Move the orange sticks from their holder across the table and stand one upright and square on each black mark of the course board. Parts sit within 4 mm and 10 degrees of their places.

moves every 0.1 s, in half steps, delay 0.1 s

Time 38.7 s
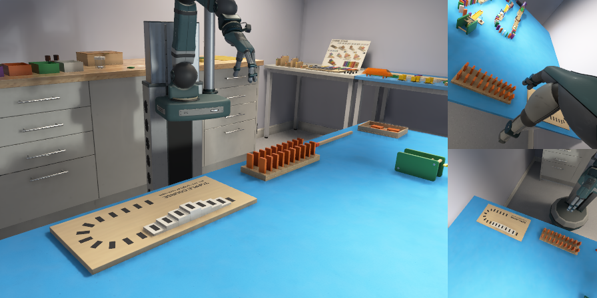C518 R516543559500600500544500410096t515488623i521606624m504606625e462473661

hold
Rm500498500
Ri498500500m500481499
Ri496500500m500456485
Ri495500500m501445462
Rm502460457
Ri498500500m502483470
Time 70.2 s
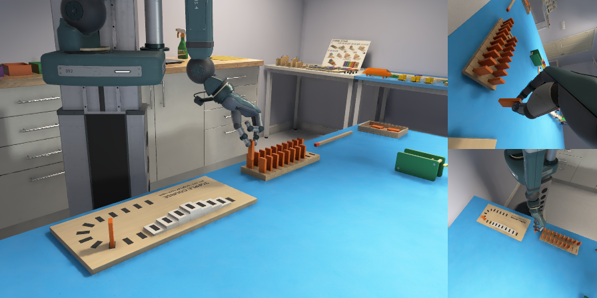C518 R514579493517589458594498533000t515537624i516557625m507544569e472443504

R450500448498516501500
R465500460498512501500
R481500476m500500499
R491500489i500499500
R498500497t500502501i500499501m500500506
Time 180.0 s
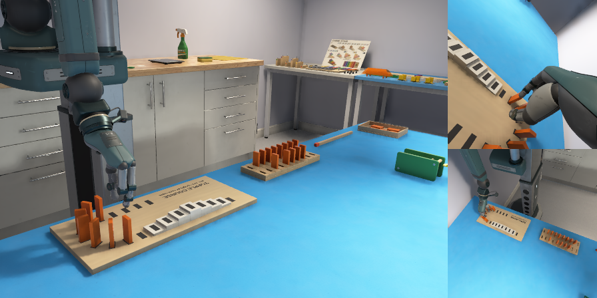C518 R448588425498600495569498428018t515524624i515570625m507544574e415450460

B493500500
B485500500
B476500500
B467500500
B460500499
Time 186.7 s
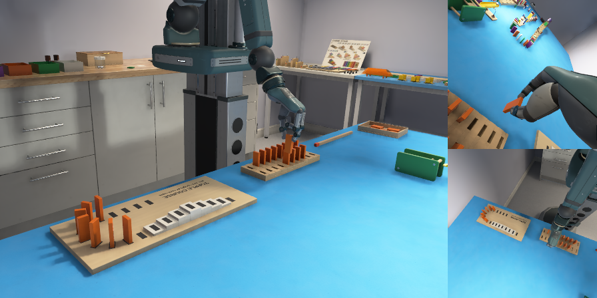C518 R548578510497600495569499428008t515530625i515563626m507544569e506444557

B512500500
B521500500
B529500499
B537500499
B544500500
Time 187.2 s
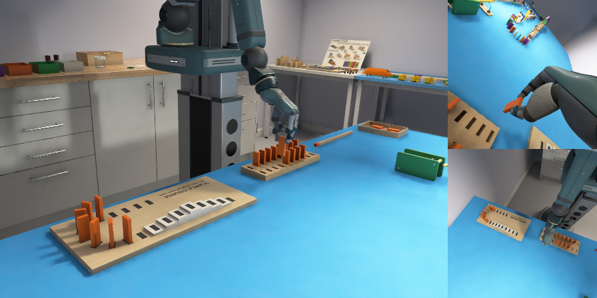C518 R538578500497600495569498428008t515530625i515563626m507544569e497444548

B551500500
B557500500
B563500499
B567500499
B570500499
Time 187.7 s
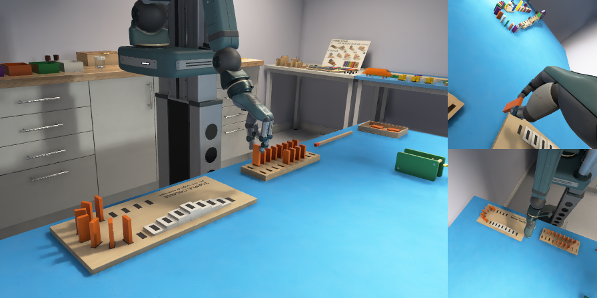C518 R515578477497600495569498427008t515530625i515563626m507544569e475444526

B572500499
B573500499
B573500499
B572500500
B570500500
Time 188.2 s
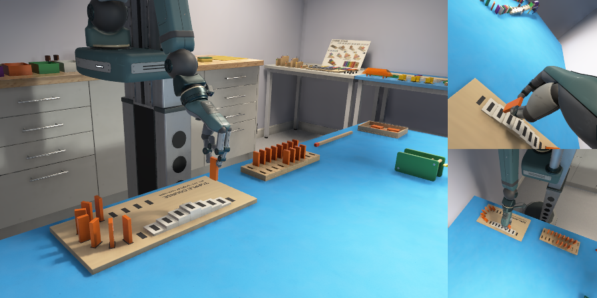C518 R487578450497600495569498427008t515530625i515563626m507544569e448444499

R500500500 B566500499
B562500499
B557500499
B551500500
B544500500
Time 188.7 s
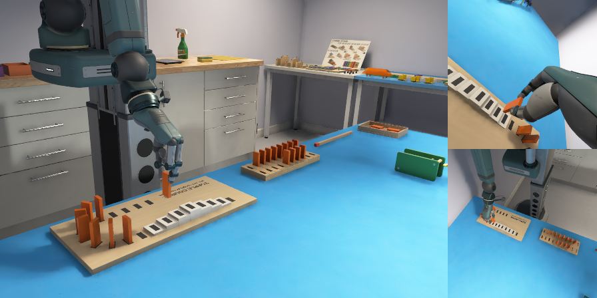C518 R467578430497600495568498427008t515530625i515563626m507544569e425444477

B537500500
B529500499
B521500500
B512500500
hold
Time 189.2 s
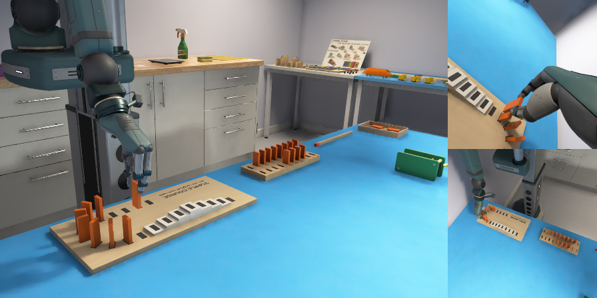C518 R457578420497600495568498427008t515530625i515563626m507544569e415444467

hold
hold
hold
R507500503499500498500
R514502508497498495500
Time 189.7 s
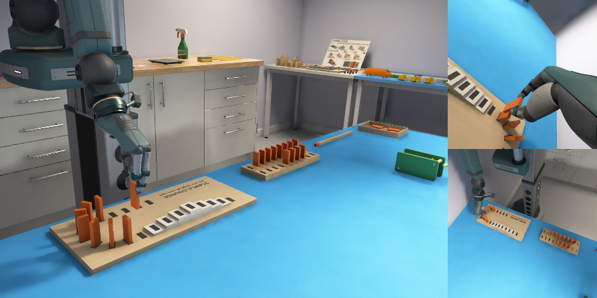C518 R458578420498600495569497427008t515530625i515563626m507544569e416444467

R511518507
R502536503
R500556500
R500568500
R501558502
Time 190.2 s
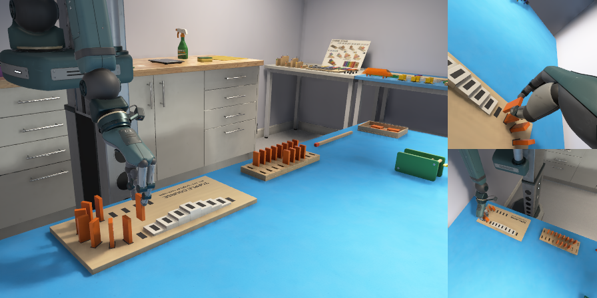C518 R459589421499600494569496428008t515530625i515563626m507544569e420453463

R498536501
R498518501
R498510501
hold
R500502500
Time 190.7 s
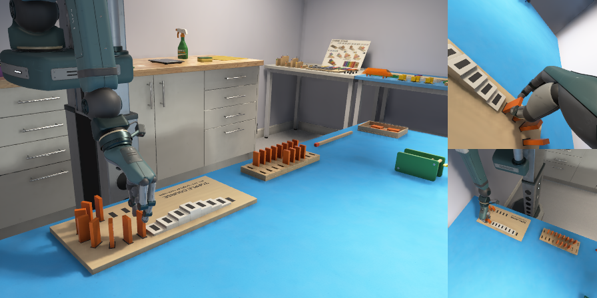C518 R459595421499600494569496428008t515530625i515563626m507544569e422458461

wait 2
Rt500504499i501496499
Rt500501500i500499500
Rt500499500i500501500
Rt500497500i500503500
Rt500495500i500505500
Rt500494500i500506500m500500502
Rt500497500i500504500m500499503
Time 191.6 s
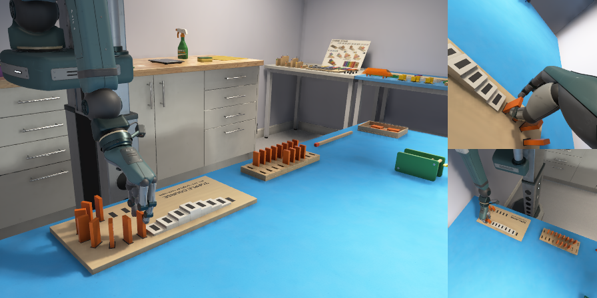C518 R459595421499600494569496428017t515524625i515569626m507544570e422458461

Ri500501500m500499504
Rm499500502
Rm499500502
R500496500
R500484500m500500502
R498472501
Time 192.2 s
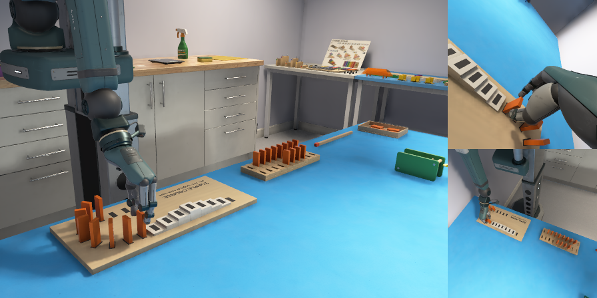C518 R459594421499600494569496428017t515524625i515570626m506543573e422457461

R492468510
R483472519
R471484533
R460494547501500502500
R450500560
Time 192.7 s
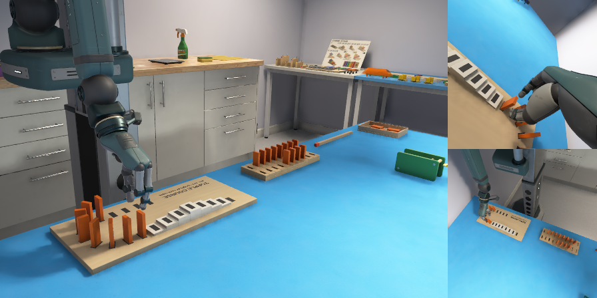C518 R453588428499600494569496428018t515524625i515570626m506543574e419450464

R447500567504500502500
R453500558
R464500542
R481500523
hold
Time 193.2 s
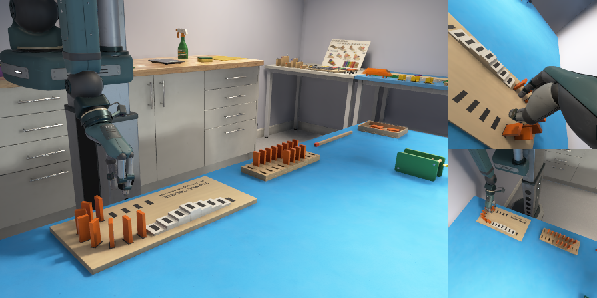C518 R443588440498600495569498427018t515524625i515570626m506543574e418448466

hold
hold
B498500500
B492500500
B483500500
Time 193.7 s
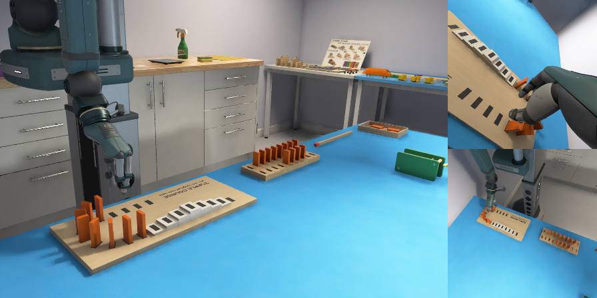C518 R444588442498600495569498427018t515524625i515570626m506543574e419448467

B474500500
R501500502 B465500500
B457500500
B450500500
B444500500
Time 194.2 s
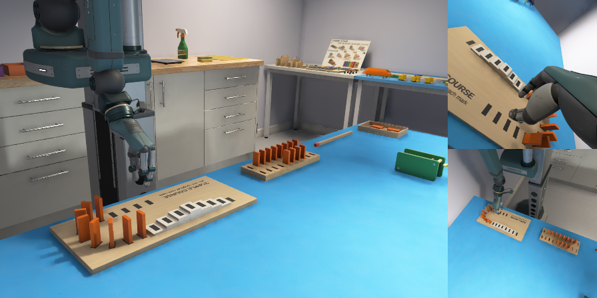C518 R457588455498600495569498428018t515524625i515570626m506543574e432448480

B438500500
B434500500
B431500500
B429500500
B428500500
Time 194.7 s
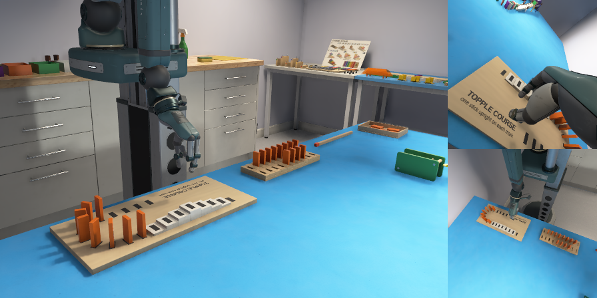C518 R482588479498600495569498428018t515524625i515570626m506543574e457448505

B428500501
B430500501
B433500500
B437500500
B441500500
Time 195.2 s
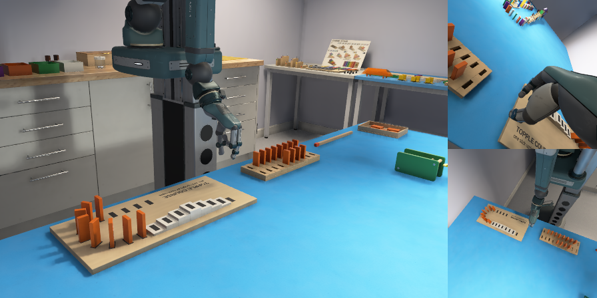C518 R508588505498600495569498428018t515524625i515570626m506543574e483448530

B447500500
B454500500
B462500500
B471500500
B480500500
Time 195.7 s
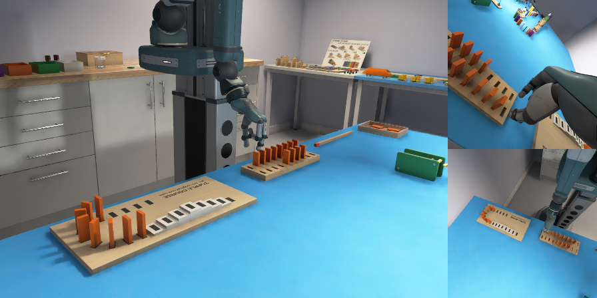C518 R525588522497600495569498428018t515524625i515570626m506543574e499448546

B488500500
hold
hold
hold
R499514498
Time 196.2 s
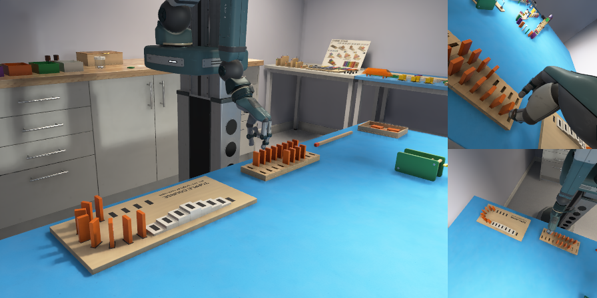C518 R526588523498600495569498428018t515524625i515570626m506543574e501448548

R499528498500502500500
R496534498
R499528498
R498520501
R501512502
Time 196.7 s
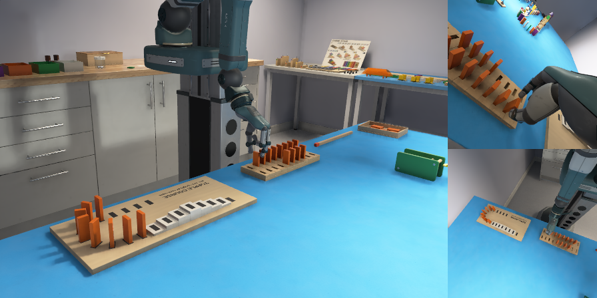C518 R526595523498600496568498427018t515524625i515570626m506543574e504455545

hold
R500500500
Rt500507500i500493500
hold
Rt500506499i500492499
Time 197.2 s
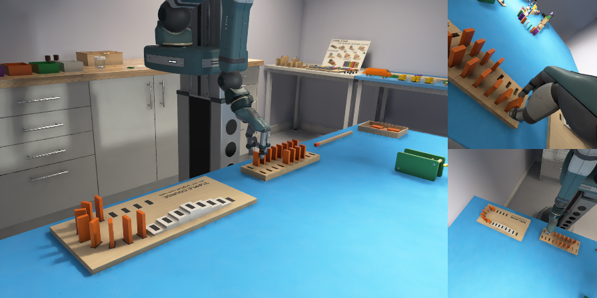C518 R526596523498600495568498427010t515529625i515565626m506543574e504455544

Rt500506499i500492499
Rt500504499i500495499m500500499
Rt501505499i501495499m500500497
Ri501495498
Rm500500497
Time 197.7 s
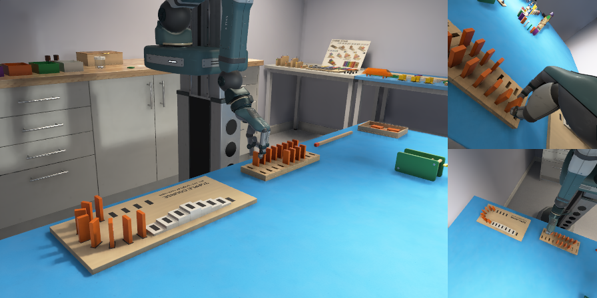C518 R526596523498600495568498427008t515529625i515563626m506543572e504455544

Rt500505499m500500497
hold
hold
R500486500
R500466500
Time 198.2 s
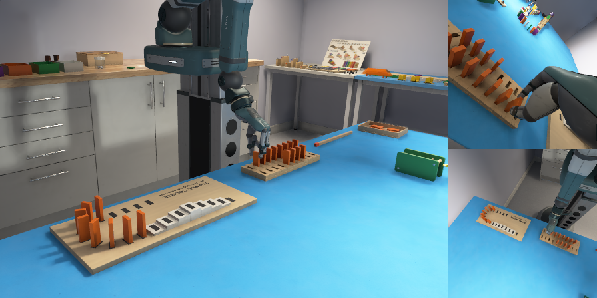C518 R526595523498600495568498427009t515529625i515562625m506543569e504454545

R500436500
R499418503
R495430508
R491456512
R490482518500498500500
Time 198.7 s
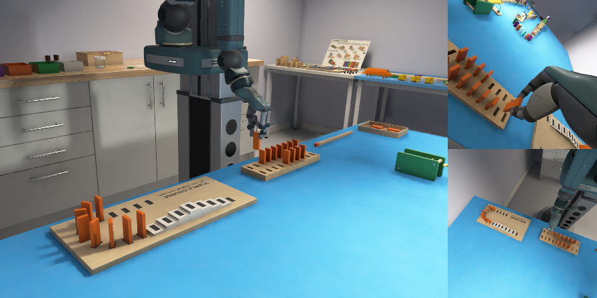C518 R525578524498600495568498427009t515529625i515562625m506543569e497439553

R489496521
R490500515
hold
hold
hold
B501500500
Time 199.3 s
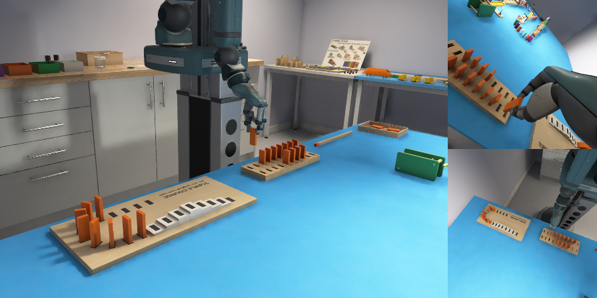C518 R523578527498600495569498428009t515529625i515562625m506543569e496438554

B507500500
B516500500
B526500500
B535500499
B543500499
